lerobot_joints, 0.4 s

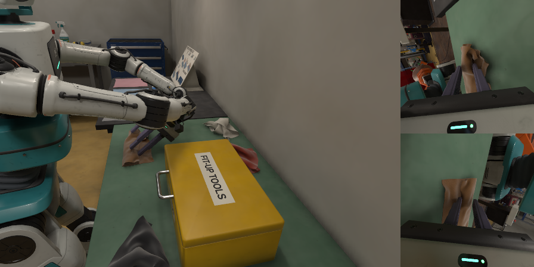R joints 72 1 -98 51 125 -96 -30, 340 35 32, -74 16 -65, -64 12 76, 32. L joints 80 14 -112 56 -61 108 119, 370 171 32, -74 16 -65, 64 -13 -76, 32. Torso joints 364. Base. Camera 215 -765 511, 40 79 -46, 90 -43 3
{"right_j1.pos": 72.2, "right_j2.pos": 0.7, "right_j3.pos": -97.6, "right_j4.pos": 51.4, "right_j5.pos": 124.7, "right_j6.pos": -96.2, "right_j7.pos": -29.6, "right_grip.pos": 25, "left_j1.pos": 79.9, "left_j2.pos": 14.3, "left_j3.pos": -111.7, "left_j4.pos": 56.3, "left_j5.pos": -60.7, "left_j6.pos": 108.1, "left_j7.pos": 119.3, "left_grip.pos": 25, "t1.pos": 363.9, "forward.pos": 0.0, "left.pos": 0.0, "turn_left.pos": 0.0}

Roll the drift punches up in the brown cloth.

{"right_j1.pos": 74.8, "right_j2.pos": 1.1, "right_j3.pos": -97.7, "right_j4.pos": 51.8, "right_j5.pos": 121.4, "right_j6.pos": -94.8, "right_j7.pos": -29.6, "right_grip.pos": 25, "left_j1.pos": 81.9, "left_j2.pos": 14.2, "left_j3.pos": -110.8, "left_j4.pos": 56.0, "left_j5.pos": -62.9, "left_j6.pos": 104.9, "left_j7.pos": 118.6, "left_grip.pos": 25, "t1.pos": 364.0, "forward.pos": 0.0, "left.pos": 0.0, "turn_left.pos": 0.0}
